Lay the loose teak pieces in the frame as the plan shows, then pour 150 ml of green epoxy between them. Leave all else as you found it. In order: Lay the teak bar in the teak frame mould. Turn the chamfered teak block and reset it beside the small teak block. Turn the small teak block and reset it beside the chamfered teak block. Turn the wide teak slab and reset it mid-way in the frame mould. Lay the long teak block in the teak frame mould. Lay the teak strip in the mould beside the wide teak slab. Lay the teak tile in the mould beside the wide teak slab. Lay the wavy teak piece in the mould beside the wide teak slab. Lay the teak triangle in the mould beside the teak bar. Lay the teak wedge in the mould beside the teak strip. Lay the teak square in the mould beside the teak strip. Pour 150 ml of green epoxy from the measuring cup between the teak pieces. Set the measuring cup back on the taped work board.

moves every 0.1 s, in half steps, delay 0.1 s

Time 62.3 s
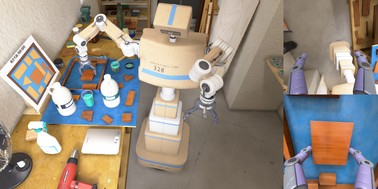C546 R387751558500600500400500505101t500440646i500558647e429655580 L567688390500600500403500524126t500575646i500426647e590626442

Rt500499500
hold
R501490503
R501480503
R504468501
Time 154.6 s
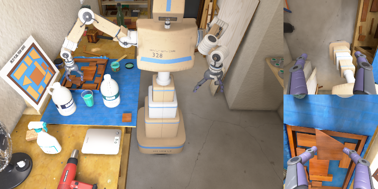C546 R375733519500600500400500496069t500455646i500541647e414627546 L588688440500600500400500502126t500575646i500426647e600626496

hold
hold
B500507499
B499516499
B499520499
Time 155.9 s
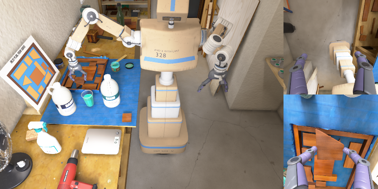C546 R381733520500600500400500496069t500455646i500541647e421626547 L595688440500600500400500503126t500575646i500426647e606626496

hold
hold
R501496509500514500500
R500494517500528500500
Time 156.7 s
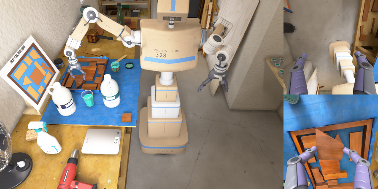C546 R379733525500600500406500534069t500455646i500541647e420627552 L594688440500600500400500503126t500575646i500426647e606626496

R495492528500552500500
R495492528500554500500
R495494528501554503500
R493496529502554501500
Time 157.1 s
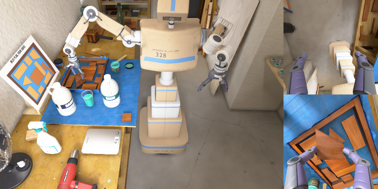C546 R377732531500600500426500568069t500455646i500541647e419628557 L594688440500600500400500503126t500575646i500426647e606626496

R493494527500552500500
R493494527500552500500
R496494526500552500500
R495496528500552500500
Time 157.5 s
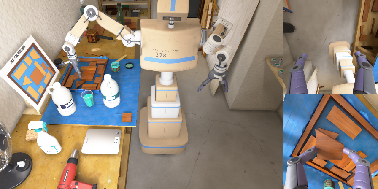C546 R376732536500600500458500591069t500455646i500541647e419629561 L594688440500600500400500503126t500575646i500426647e606626496

R495496528500552500500
R493496527502552501500
R493496527502552501500
R493496527499552502500
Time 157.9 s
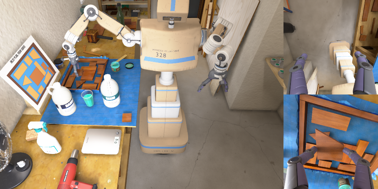C546 R374732542500600501496500600069t500455646i500541647e418631566 L594688440500600500400500503126t500575646i500426647e606626496

R495496528499552502500
R495496528500552500500
R493496527500554500500
R493496527500552500500
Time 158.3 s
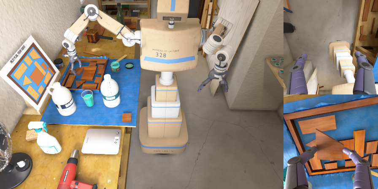C546 R372732548500600500535500594069t500455646i500541647e418632570 L594688440500600500400500503126t500575646i500426647e606626496

R493496527500552500500
R495496528502552501500
R496496526502552501500
R495496528500552500500
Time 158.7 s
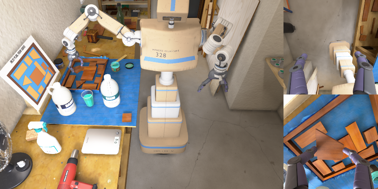C546 R370731553500600500568500573069t500455646i500541647e418634574 L594688440500600500400500503126t500575646i500426647e606626496

R493496527500552500500
R493496527500552500500
R495498528500554500500
R493498527499552502500
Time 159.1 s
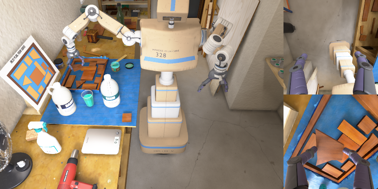C546 R369731559500600500591500542069t500455646i500541647e418637577 L594688440500600500400500503126t500575646i500426647e606626496

R495498528502552501500
R493496527500552500500
R493498527500554500500
R493500527500552500500
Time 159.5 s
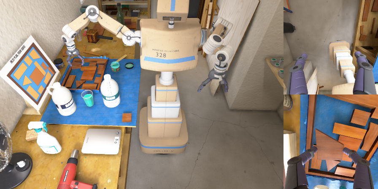C546 R367732564500600500600500503069t500455646i500541647e417639580 L594688440500600500400500503126t500575646i500426647e606626496

R496500526500552500500
R495500528500554500500e495522513
R493498527502552501500
R493500527502552501500
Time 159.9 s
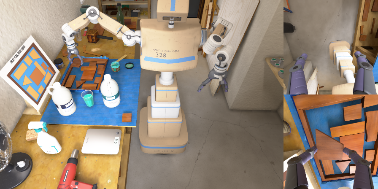C546 R365732570500600500594500465069t500455646i500541647e417643583 L594688440500600500400500503126t500575646i500426647e606626496

R496502526500552500500
R496502526500552500500
R494504526500552500500
R493504527500554500500
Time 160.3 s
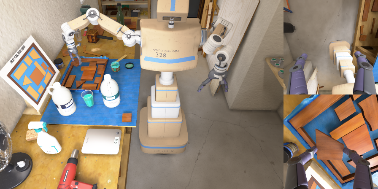C546 R363734575500600500573500431069t500455646i500541647e416646584 L594688440500600500400500503126t500575646i500426647e606626496

R494506526500552500500
R494506526501554503500
R497508525501552503500
R497508525500552500500
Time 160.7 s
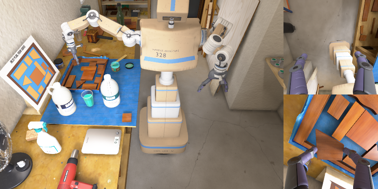C546 R362736580500600500541500409069t500455646i500541647e415650586 L594688440500600500400500503126t500575646i500426647e606626496

R494510526500554500500
R495510524500550500500e492514493
R496506520500542500500
R498502514500532500500
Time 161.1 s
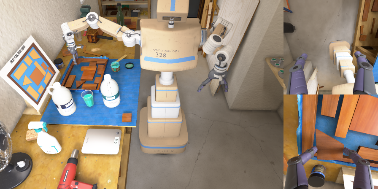C546 R360738585500600500505500400069t500455646i500541647e414653585 L594688440500600500400500503126t500575646i500426647e606626496

R500502511500520500500
R501500507500510500500
hold
hold
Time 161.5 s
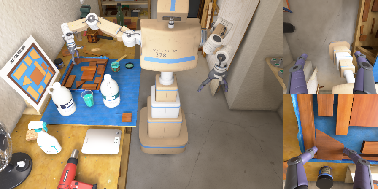C546 R360739586500600500495500400069t500455646i500541647e413655585 L594688440500600500400500503126t500575646i500426647e606626496

hold
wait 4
R504498500
hold
hold
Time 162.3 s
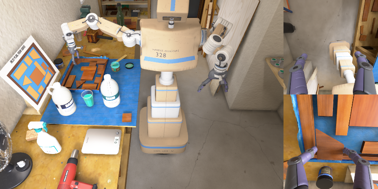C546 R360739586500600500495500400069t500455646i500541647e413654585 L594688440500600500400500503126t500575646i500426647e606626496

hold
R504518501500502500500
R504540500
R503544499
R502538501
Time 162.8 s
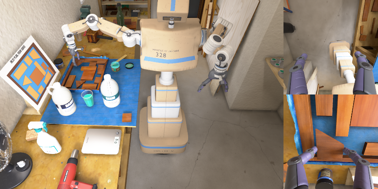C546 R360745586501600500494500400069t500455646i500541647e413659586 L594688440500600500400500503126t500575646i500426647e606626496

R504528501
R504518501
R503508503
R503504503
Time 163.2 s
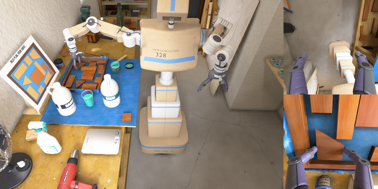C546 R360751586501600500494500400069t500455646i500541647e412661586 L594688440500600500400500503126t500575646i500426647e606626496

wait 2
Rt500513498i500481497
Rt500505500i500493500
Rt500499500i500501500
Rt500497500i500503500
Rt500495500i500505500
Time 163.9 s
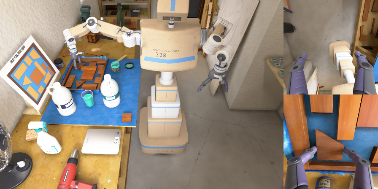C546 R360751586500600500494500400072t500453646i500542647e412662586 L594688440500600500400500503126t500575646i500426647e606626496

Rt500495500i500508500
Rt500498500i500508500
Rt500501500i500507500
R502496501502500501500
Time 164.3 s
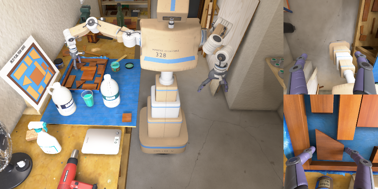C546 R360751586500600500494500400084t500449646i500550647e412662586 L594688440500600500400500503126t500575646i500426647e606626496

R503490499513500501500
R506486496526500500500i500499500
R506484496533500498500i500498500
R503484497531500497500i500497500
